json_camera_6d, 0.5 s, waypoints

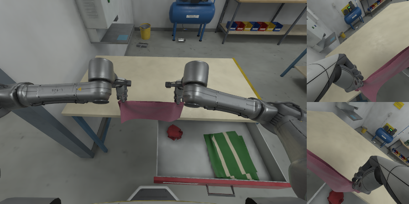R 121 -8 630, 0 74 67, 2 -67 74, 0, tips 17 40 135, 26 54 136, 7 56 136, -11 52 131. L -149 -18 636, -1 75 67, -8 66 -74, 0, tips 17 -41 135, 25 -55 136, 7 -56 135, -11 -51 131. Base. Head 0 50. Camera 1483, 0 -64 -77
{"right": {"position": [0.121, -0.008, 0.630], "rotation": [-1.000, -0.015, 0.010, 0.017, -0.668, 0.744], "gripper": 0.000, "thumb": [0.017, 0.040, 0.135], "index": [0.026, 0.054, 0.136], "middle": [0.007, 0.056, 0.136], "ring": [-0.011, 0.052, 0.131]}, "left": {"position": [-0.149, -0.018, 0.636], "rotation": [0.997, 0.059, -0.052, -0.079, 0.663, -0.744], "gripper": 0.000, "thumb": [0.017, -0.041, 0.135], "index": [0.025, -0.055, 0.136], "middle": [0.007, -0.056, 0.135], "ring": [-0.011, -0.051, 0.131]}, "base": [0.000, 0.000, 0.000], "head": [-0.001, 0.877]}

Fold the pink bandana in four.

{"right": {"position": [0.128, 0.035, 0.687], "rotation": [-1.000, -0.011, 0.009, 0.014, -0.630, 0.776], "gripper": 0.000, "thumb": [0.018, 0.058, 0.128], "index": [0.023, 0.044, 0.132], "middle": [0.006, 0.050, 0.133], "ring": [-0.011, 0.052, 0.132]}, "left": {"position": [-0.142, 0.026, 0.694], "rotation": [0.997, 0.056, -0.052, -0.076, 0.630, -0.772], "gripper": 0.000, "thumb": [0.018, -0.057, 0.129], "index": [0.022, -0.045, 0.132], "middle": [0.006, -0.052, 0.133], "ring": [-0.011, -0.051, 0.131]}, "base": [0.000, 0.000, 0.000], "head": [-0.001, 0.877]}
